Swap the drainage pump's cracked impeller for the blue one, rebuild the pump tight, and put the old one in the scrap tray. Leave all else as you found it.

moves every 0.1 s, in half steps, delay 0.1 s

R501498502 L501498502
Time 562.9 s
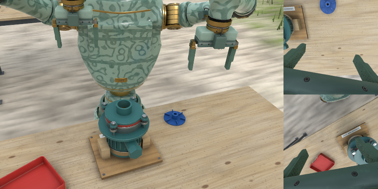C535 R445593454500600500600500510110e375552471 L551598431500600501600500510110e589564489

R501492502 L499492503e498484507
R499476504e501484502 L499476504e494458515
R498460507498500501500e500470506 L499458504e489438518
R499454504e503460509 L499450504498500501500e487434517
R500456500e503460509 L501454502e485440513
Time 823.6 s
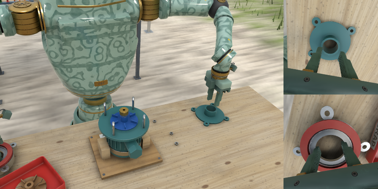C535 R377668395500600500587500452048e327584439 L576661470500600500538500407039e582582538

R547412507
R571414510500496500500
R591424514500494500500e533474449
R598430516500494500500e544468441
R600428515500492500500e553472438
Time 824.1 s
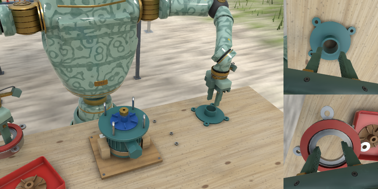C535 R392647398500600500589500454048e331580434 L576661470500600500538500407039e582582538

R599432518500492500500e561472437
R599434518500494500500
R602434516500494500500
R602438516499494498500
R607448517499494498500
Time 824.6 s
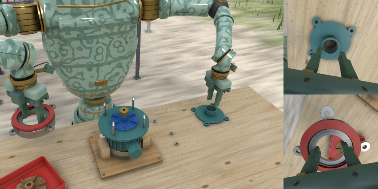C535 R420629403499600500592501460048e349571417 L576661470500600500538500407039e582582538

R611458517499492498500
R616470518502492499500
R616480520500494500500
R619486521499494498500
R618490519499494498500
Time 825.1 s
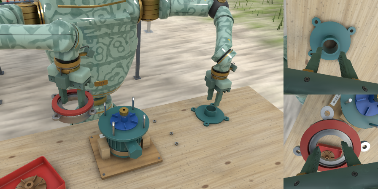C535 R450619409499600500594501466048e379564406 L576661470500600500538500407039e582582538

R620492519499494498500
R613496517499494498500
R596508514499494496500
R571522512499496496500
R538534506499498498500
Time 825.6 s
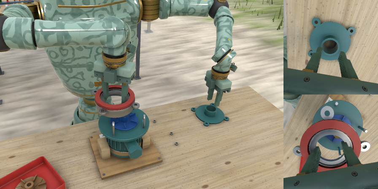C535 R481618414499600500596501471048e409563407 L576661470500600500538500407039e582582538

R511538501
R499526498
hold
hold
hold
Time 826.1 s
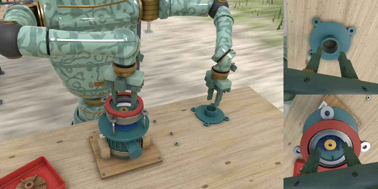C535 R486626415500600500596500472049e414567407 L576661470500600500538500407039e582582538

hold
R498508501500498500500
R497518503
R499520503500498500500
R500514500
R499508503
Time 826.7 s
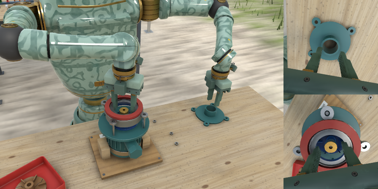C535 R486629415500600500596500473049e414569407 L576661470500600500538500407039e582582538

R499500503
hold
hold
hold
R498512501
R498526501
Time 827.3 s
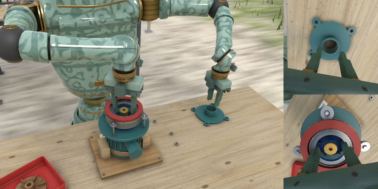C535 R486631415500600500596500473049e414570407 L576661470500600500538500407039e582582538

R500526500
R501516502
R499506503
hold
hold
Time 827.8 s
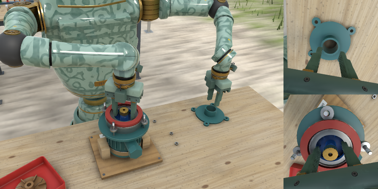C535 R486636415500600500596500473049e414573406 L576661470500600500538500407039e582582538

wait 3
R498502501500500500490 L498516501500500500525
R498502501500500500490 L499534503
R498502501500500500495 L499540503
R500500500500500500497 L498536501
L500532500
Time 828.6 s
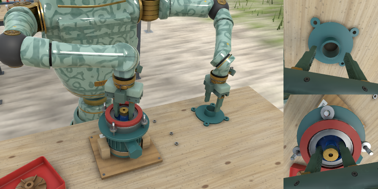C535 R485636415500600500596500473035e414574406 L576667470500600500538500407064e582583536

R501494502 L500528500
R498474501 L500520500
R493452498 L499514503
R469442489
R440448478
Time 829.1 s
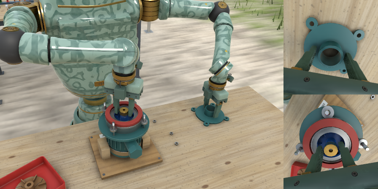C535 R485631415500600500596500473036e413570406 L576674470500600500538500407064e582585534

R413466466
R398482460
R393488458e394498500
R393490458 L500500500
R391490457
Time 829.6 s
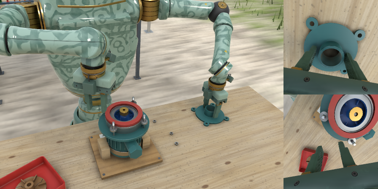C535 R462622405501600500596500474036e390565405 L576674470500600500538500407064e582585534

R391490458
R398490460
R410492465
R427494472
R447496480
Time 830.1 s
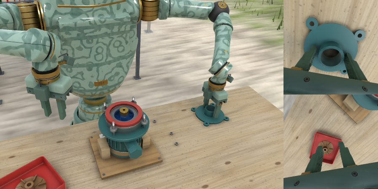C535 R437620395501600500596499474036e364564410 L576674470500600500538500407064e582585533

R471498489
hold
hold
hold
L498498501500502500460
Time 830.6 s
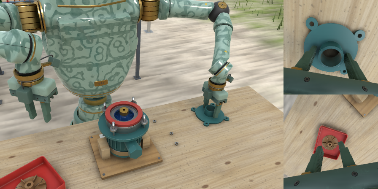C535 R428619391500600500596500474036e359564413 L576674470500600500538500407064e582585533

L498498501500502500460
L500498500500500500460
L500498500500500500490
L500484500500500500490
L497458499500500500490
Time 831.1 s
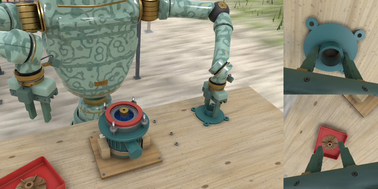C535 R428619391500600500596500473036e359564413 L576674470500600500537500407052e582585533

L487432494
R499498503 L470412485
L448406471
L430416460
L416422452e501468439
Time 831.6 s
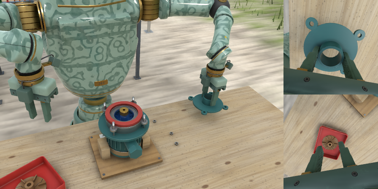C535 R428619391500600500596500473036e359564413 L567654465500600500537500407052e582581535

L414426451500498500500e497462429
L415426453e492458425
L415428453e487456424
L411430450e478454417
L407436449e470450411
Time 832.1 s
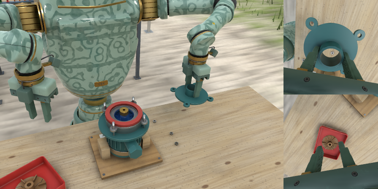C535 R428619391500600500596500473036e359565413 L545635451500600500538500408052e581571516

L404446448e459450410
L402460446e450458407
L399470443e445464411
L398482441
L396490440
